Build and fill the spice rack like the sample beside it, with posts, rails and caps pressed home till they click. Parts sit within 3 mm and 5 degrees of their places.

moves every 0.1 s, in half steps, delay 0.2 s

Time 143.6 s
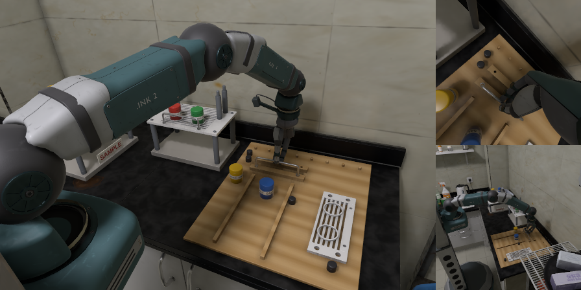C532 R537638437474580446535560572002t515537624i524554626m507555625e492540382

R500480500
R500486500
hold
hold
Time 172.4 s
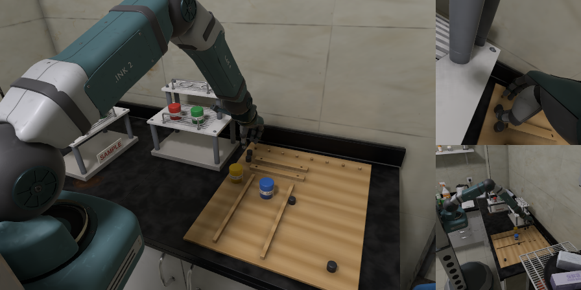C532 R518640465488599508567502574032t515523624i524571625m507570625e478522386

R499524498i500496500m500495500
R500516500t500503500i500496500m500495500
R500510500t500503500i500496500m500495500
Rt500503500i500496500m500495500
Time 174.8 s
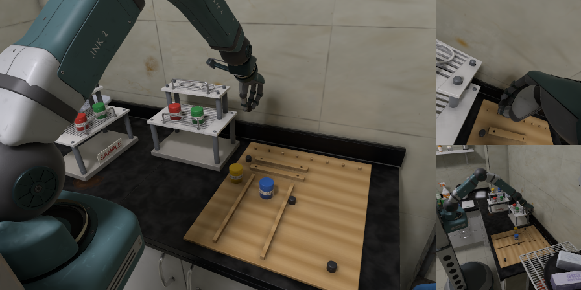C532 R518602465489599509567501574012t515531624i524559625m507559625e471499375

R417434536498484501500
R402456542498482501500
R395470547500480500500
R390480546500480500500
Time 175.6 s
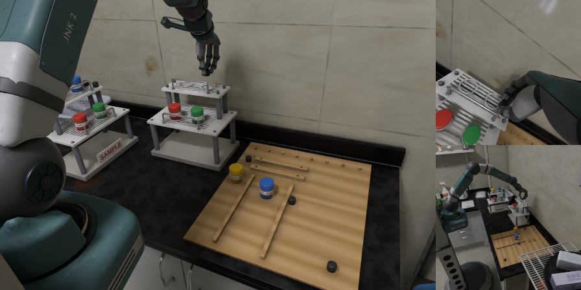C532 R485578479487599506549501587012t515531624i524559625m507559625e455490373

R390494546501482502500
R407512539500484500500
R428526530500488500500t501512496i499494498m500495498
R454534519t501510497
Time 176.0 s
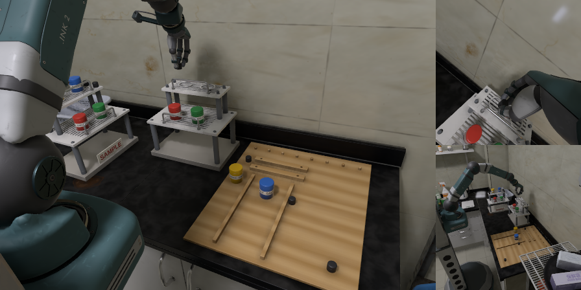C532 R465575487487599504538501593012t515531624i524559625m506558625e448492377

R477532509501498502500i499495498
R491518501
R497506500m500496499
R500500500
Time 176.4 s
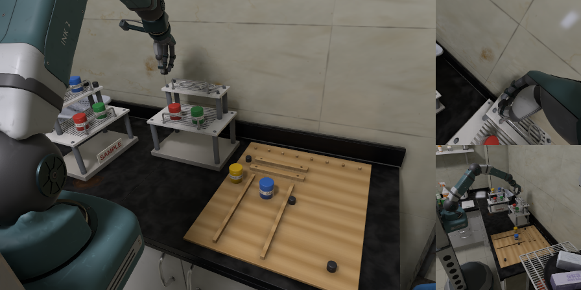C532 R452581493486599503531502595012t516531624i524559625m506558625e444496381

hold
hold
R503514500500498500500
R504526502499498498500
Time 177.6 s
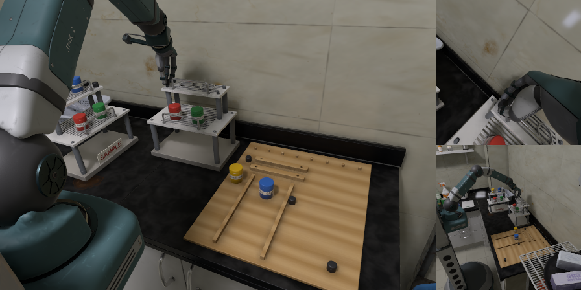C532 R452590493486599502530502595012t516532624i524559625m506558625e445500384

R500502500
Ri499495499m500495498
Rt500507498i500496499m500496498
Rt500502500i500499500m500499500
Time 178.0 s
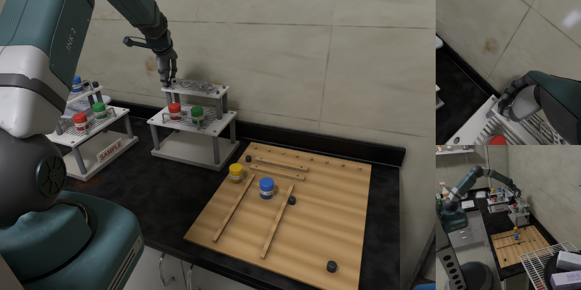C532 R453592493487599503530502595012t516531624i524559625m506558625e445500385

R500504500t500499500i500501500m500501500
Rt500497500i500504500m500504500
Rt500496500i500505500m500505500
hold
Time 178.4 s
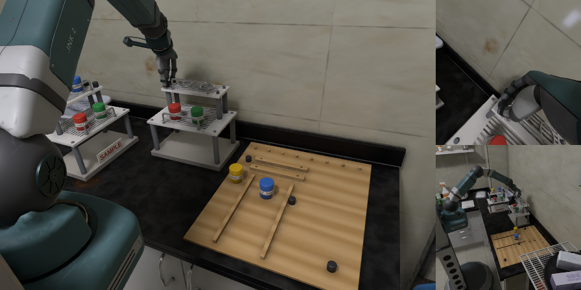C532 R452592493487599503530502595014t516530624i524560625m506559625e445500385

Rt500499500i500503500m500504500
Rm500503500
R500498500t500501500
R501488502i500501500
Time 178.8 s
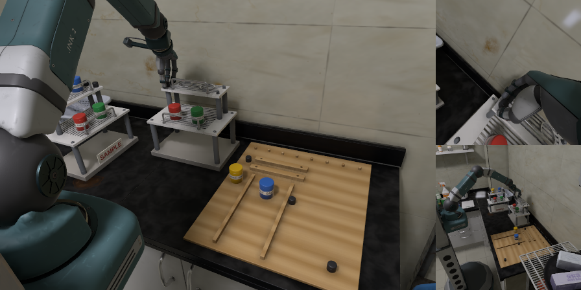C532 R452592493486599502530502595022t515527624i524565625m506564625e445500385

R501478502
R500474503500496497500
R500476503502490493500
R499486506502484489500
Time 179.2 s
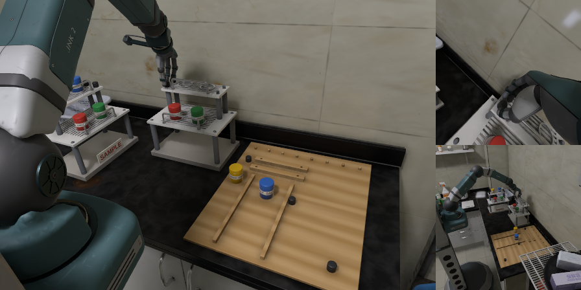C532 R453590493487599502530502595023t515527624i524566625m506566625e445500384

R498496507502482486500
R498504511502480486500
R498506514503484488500
R499504516503488490500
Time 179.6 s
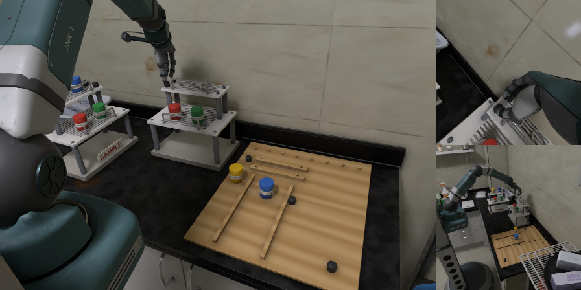C532 R453587494493600503521499598023t515527624i524566625m506566625e444499384

R499504516501492494500
R498508511500496497500
R498514504
R499524498
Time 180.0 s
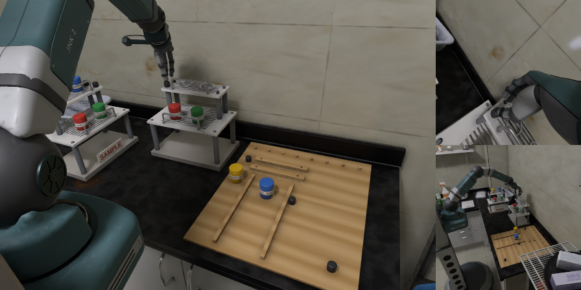C532 R453588497500600504511496599023t515527624i524566625m506566625e444502386

R500534497
R502534499
hold
hold
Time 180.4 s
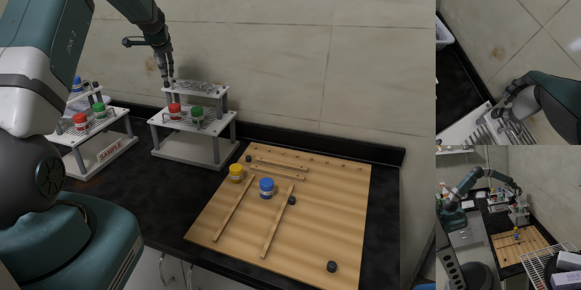C532 R452589498501600505511495599023t515528624i524566625m506566625e444502386

R502524503t500493501i500505500m500506500
R502514503t500491501
R502504503t500491501
R503492500t500491501
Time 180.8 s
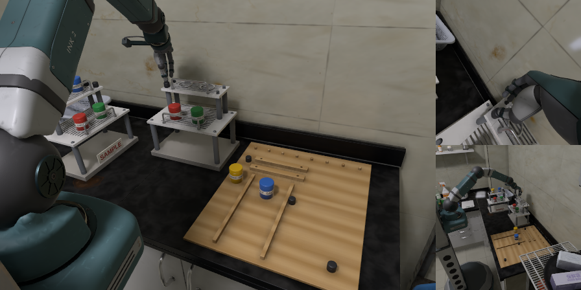C532 R452589498501600504511496599024t515528624i524567625m506567625e444503387

R502476499
R505460496t500498501
R518448487500502500500t500503500
R538444474499506498500
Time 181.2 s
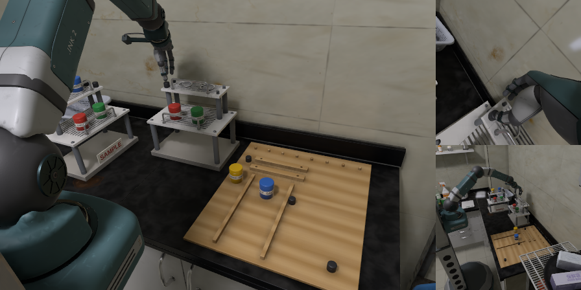C532 R453586498501600504511496599038t515518625i524571625m506572625e444502386

R565456457499508498500
R587474443499512498500
R596492437498514497500t500501500
R600502437498514497500
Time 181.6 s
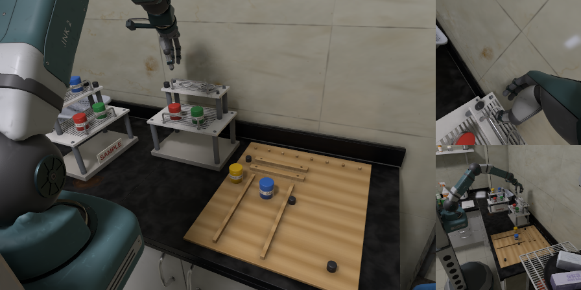C532 R462576491502600503515496599035t515521625i524571625m506572625e446495380

R600508437496514498500
R602508436496514498500
R600508434496514498500
R602508436498514497500
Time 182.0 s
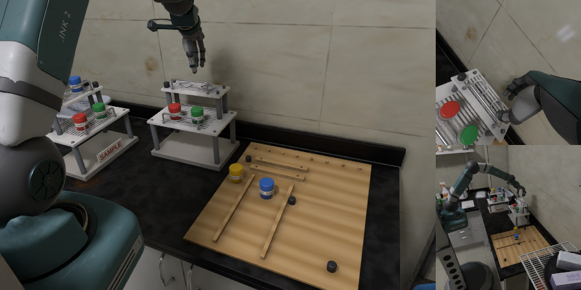C532 R482576478504600502525498597034t515522625i524571625m506572625e452489372

R602512436498516497500
R598522438496516498500
R587544443496514498500
R575568453496512498500
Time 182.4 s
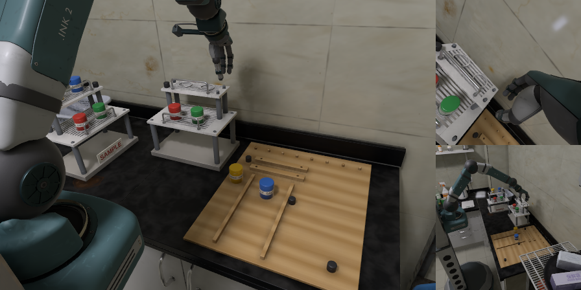C532 R502579465506600499536499593034t515522625i524571625m506572625e458486367

R552592467
R532608479499504498500
R515616489
R506616495
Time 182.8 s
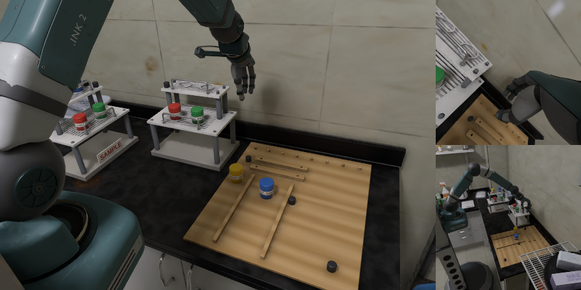C532 R515594457506600496542501591034t515522625i524571625m506572625e465490367

R503616500
R501614502
R500608500
R499596498
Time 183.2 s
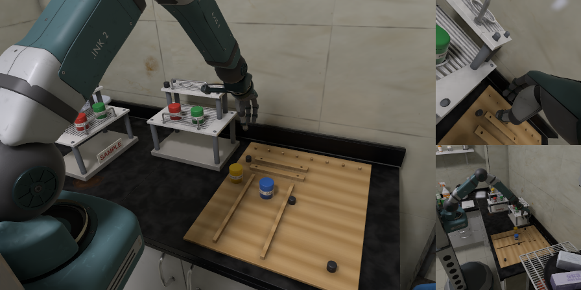C532 R517618456507600496543501590034t515522625i524571625m506572625e472501376

R500576500
R500554500
R500528500
hold
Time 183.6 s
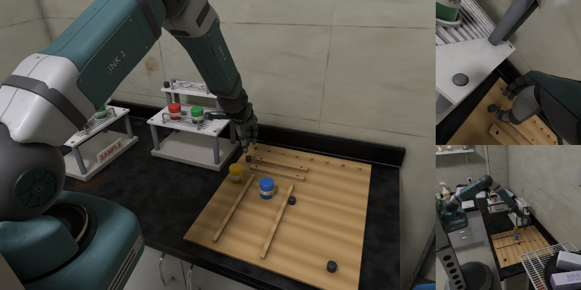C532 R517635456507600496543501590034t515522625i524571625m506572625e476513383

hold
R499500498
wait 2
R500512500t500506500i500496500m500495500
R502526499500502500500
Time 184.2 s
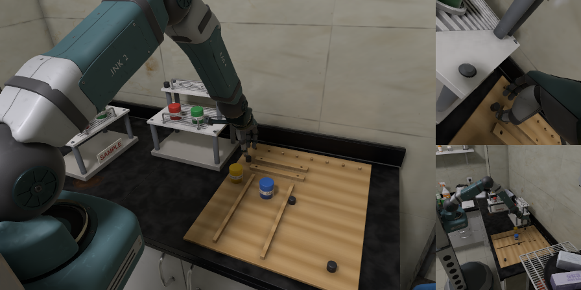C532 R517639456507600497543500590034t515522625i524571625m506572625e476516384

R502532499t500506500i500495500m500495500
R503528500t500505500i500495500m500495500
R500524500500500500500t500505500i500495500m500495500
R500518500t500505500i500495500m500495500
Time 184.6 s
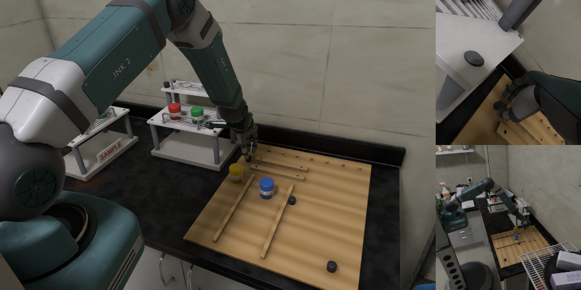C532 R517642456506600496543500590025t515527625i524568625m506567625e477519385

R500510500t500505500i500495500m500495500
Rt500500499i499500500m501495500
Rt500504498i499498499m500499499
Rt501511497i499496499m500498498
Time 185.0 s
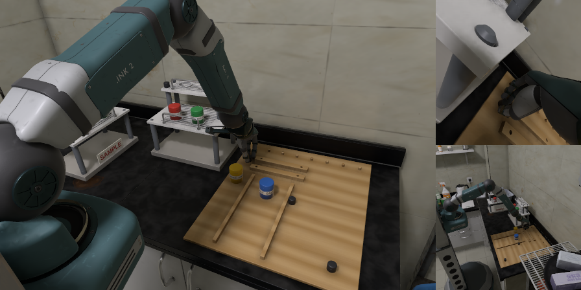C532 R517647456506600497543500590014t515532625i524562626m506561625e478522386

Rt501513497i499495499m500497498
Rt501512497
R500498500i499493498m500495498
R500490500
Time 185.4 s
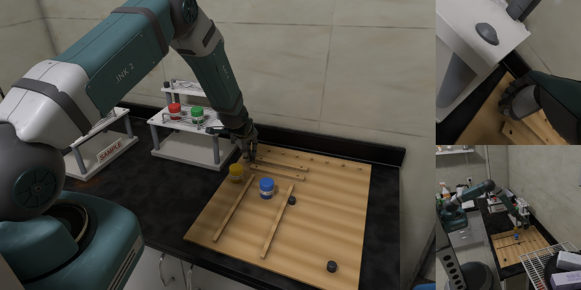C532 R517647456506600497543500590012t515534624i524562626m506561625e478522386

R500478500
R500456500t501512497
R500436500t501512496
R500414500m499494498
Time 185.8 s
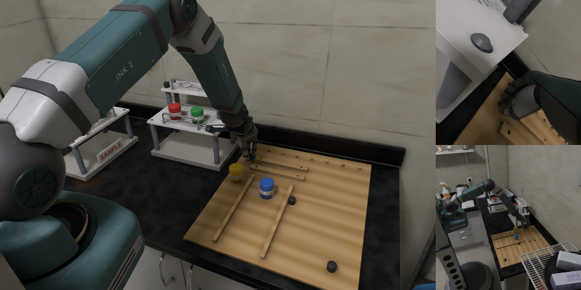C532 R517645456506600497543500590012t515534624i524561626m507561625e478520386

R499400498
R498392501t501513495i498492497m500494497
R497392502t501514495m500494497
R492394506500498500500
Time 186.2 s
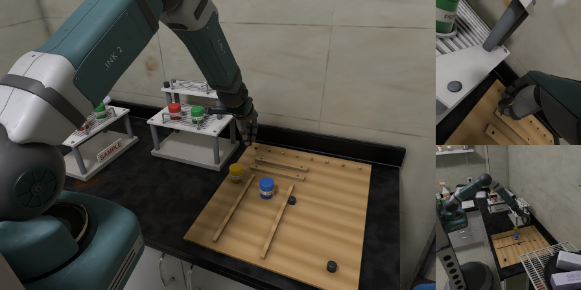C532 R517631456507600497543500590012t515534624i524562626m506561625e474509380

R485396513500496500500
R469402522498494501500
R456410532498490501500
R445422543500488500500
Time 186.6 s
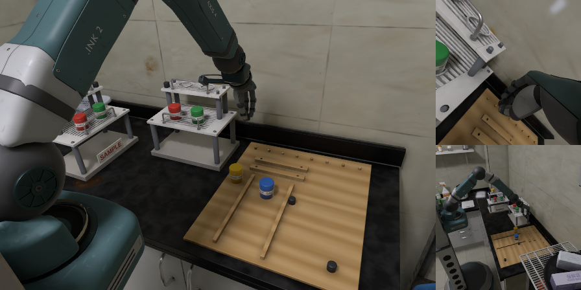C532 R515606457507600497542500591012t515534624i524561625m506560625e469496373

R435432547500486500500
R437446546500486500500
R444460541500488500500
R456474532500492500500
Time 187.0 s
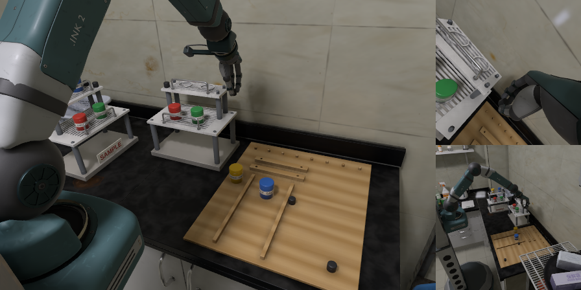C532 R506591464507600497536500593012t515534624i524561625m506560625e462490370

R469482522500494500500
R484490512
hold
hold
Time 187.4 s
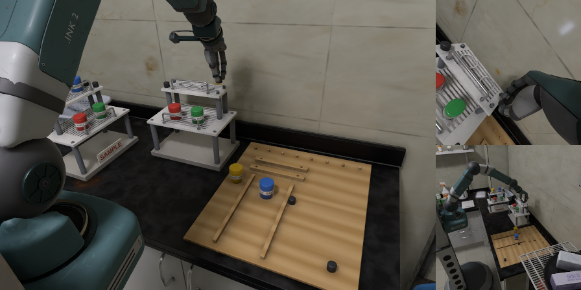C532 R495583472507600498528500596012t515534624i524561625m506560625e458490371

hold
hold
R499514498
R499526498
R499530498
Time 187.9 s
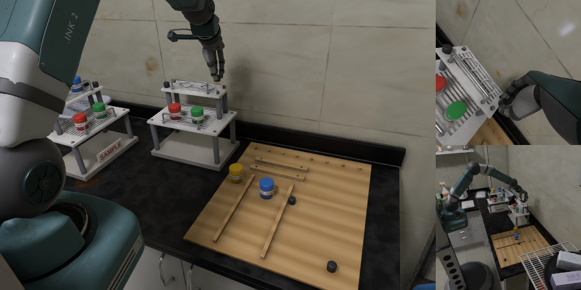C532 R495582472507600498527500596012t515534624i524561625m506560625e458490371

R499524498
R500520497
R502520499
R500520500
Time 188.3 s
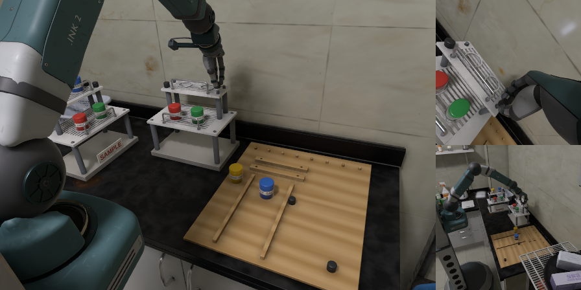C532 R494588472507600498527500596012t515534624i524561625m506560625e458491373

R500520500
hold
R500504500
hold
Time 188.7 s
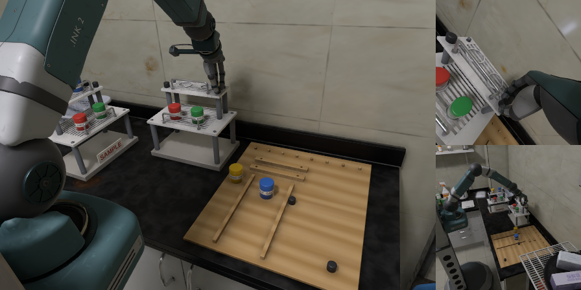C532 R494592472507600498527500596012t515534624i524561625m506560625e459493374

hold
Rt500507498i500496499m500497499
R500502500t501500500i500499500m500499500
Rt500498500i500502500m500502500
Rt500496500i499504500m500504500
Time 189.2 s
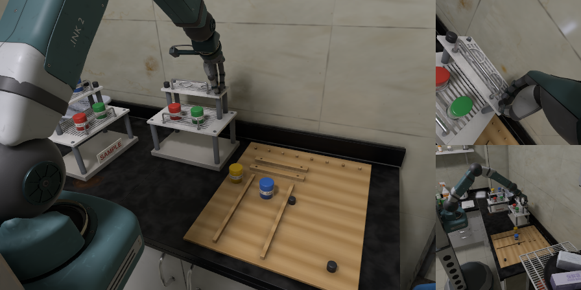C532 R494592472507600498528500596012t515534624i524561625m506560625e459493374

Ri500504500m500504500
Ri500503500
Rt500498500i500501500m500502500
hold
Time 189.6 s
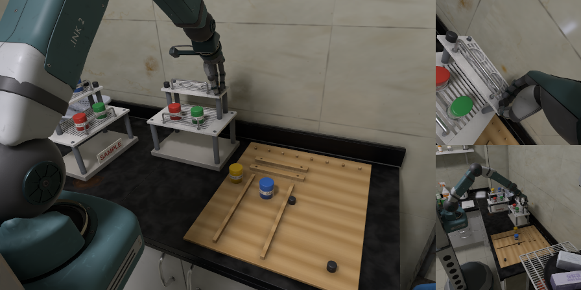C532 R494592472507600498528500596019t515530624i524565625m506564625e459493374

R500494500
R501484502t500499500
R502476506501504502500
R508478514505508504500
R510488520508512507500
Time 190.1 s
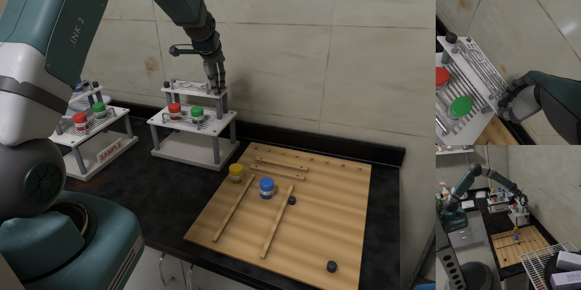C532 R494591472507600498527500596023t515528624i524566625m506566625e459492374

R512498523509514508500
R509504518508512507500
R504512509
R501520502
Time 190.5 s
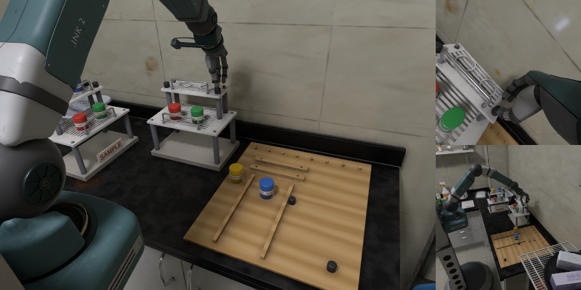C532 R496588476503600502535497594023t515528624i524566625m506566625e459493375

R499530498
R499536498
Rt500499501
Rt501498502
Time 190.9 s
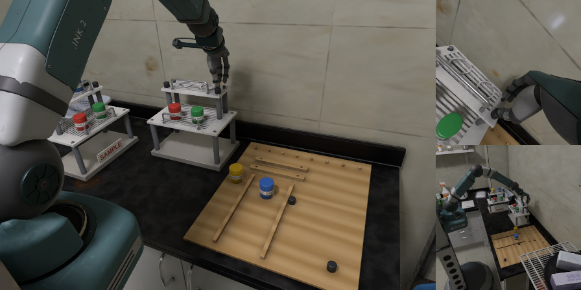C532 R496589477501600504538496593022t515528624i524566625m506566625e460494376

Rt501497502
hold
R503528500t502490502i500505500m500506501
R503520500t502489502
R501510502t502488501
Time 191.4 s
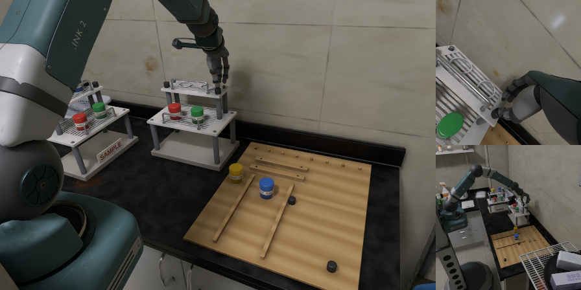C532 R496589477501600504538496593022t514529624i524566625m506566625e460495376

R500500500t502488501
R499488498t502489501
R500472497t501492501
R510470483502502499500t499502500
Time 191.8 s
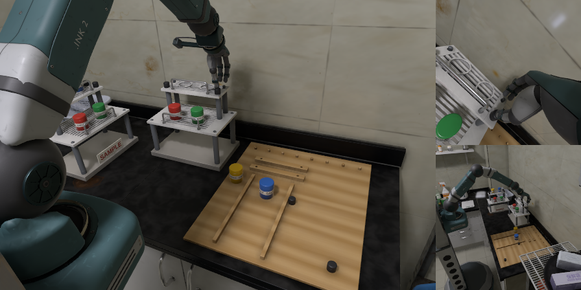C532 R497588477501600503537497593037t516519625i524571625m506572626e460494376

R525488459500506500500t499506499
R540516439498510501500t499506499
R547538426498514501500
R551552421500514500500
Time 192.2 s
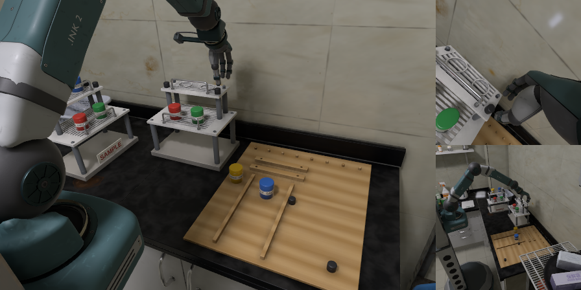C532 R500585472502600503540496592036t516520625i524571625m506572626e460491372

R551560418500514500500
R551562418498514501500
R553560419498516501500
R553560419498516501500
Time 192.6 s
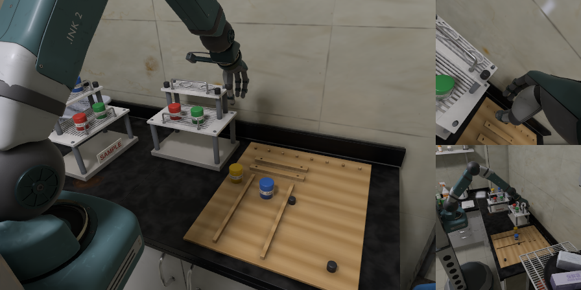C532 R510596455502600503549497587035t515521624i524571625m506572626e463489367

R553560419498516501500
R551562418497516500500
R551560418498516501500
R551560418498518501500
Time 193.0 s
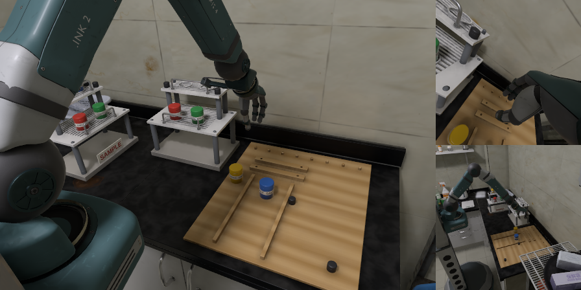C532 R520608439501600502559498581035t515521624i524571625m506572626e470490365

R554560418498518501500
R554560418498518501500
R551562418498518501500
R548562423498518501500
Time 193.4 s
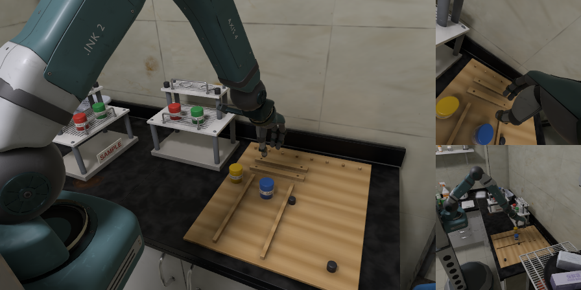C532 R530621422500600501569499572035t515521624i524571625m506572626e478494364

R544562431500516500500
R534556445499512498500
R523548463499508498500
R513532481
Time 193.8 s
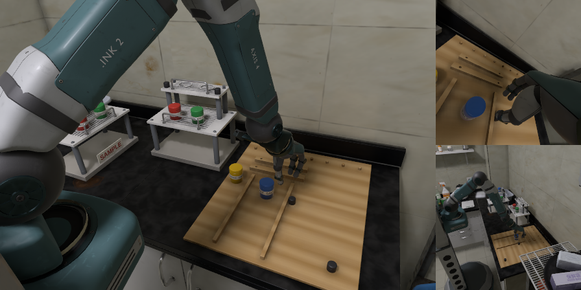C532 R539633408500600500577500563035t515521624i524571625m506572626e488501362

hold
hold
R500500500
hold
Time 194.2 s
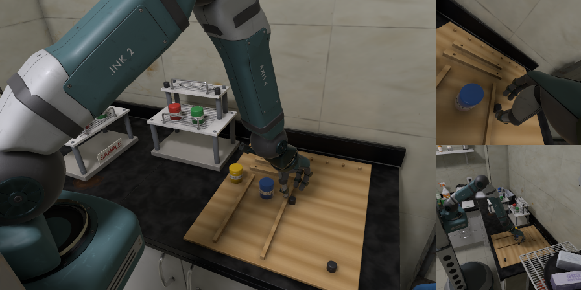C532 R541639404500600500579500561035t515521624i524571625m506572626e493506362

hold
hold
R502508499t500505500i500495500m500494500
R502518499500502500500
R500524497t500505500
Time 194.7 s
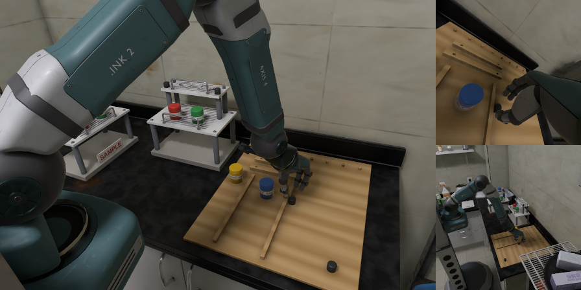C532 R541639404500600500579500562035t515521624i524571625m506572626e493506362

R499524498m500498499
R500520500t500507498i500496499m500496498
R501514502500500500500t499501500i500499500m501500500
R505510504i500501500
